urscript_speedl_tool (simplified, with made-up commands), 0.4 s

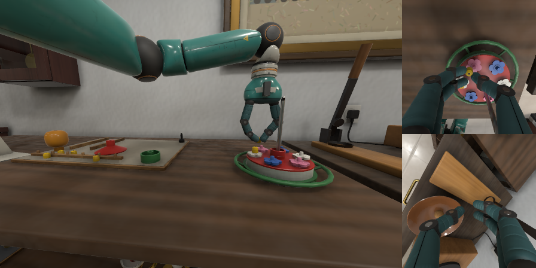R 520 -13 294, -13 92 38, -53 -39 75, 15, tips 0 -17 145, 12 16 147, -12 16 147. L 157 68 356, -1 100 -1, 99 0 -17, 6, tips 0 12 145, 12 -12 147, -12 -9 145. Base. Head 31 10. Camera 147, 0 17 99, 100 0 0

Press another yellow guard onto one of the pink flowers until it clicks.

right: speedl(in_tool([0.000, 0.000, 0.000, 0.00, 0.00, 0.00]), a=5)
right: rq_move(224)
right: set_thumb([0.000, 0.000, 0.000])
right: set_index([0.000, 0.000, 0.000])
right: set_middle([0.000, 0.000, 0.000])
left: speedl(in_tool([-0.002, 0.020, 0.000, 0.00, 0.00, 0.00]), a=5)
left: rq_move(255)
left: set_thumb([0.000, 0.000, 0.000])
left: set_index([0.000, 0.000, 0.000])
left: set_middle([0.000, 0.000, 0.000])
set_base([0.000, 0.000, 0.000])
set_head([0.00, 0.00])
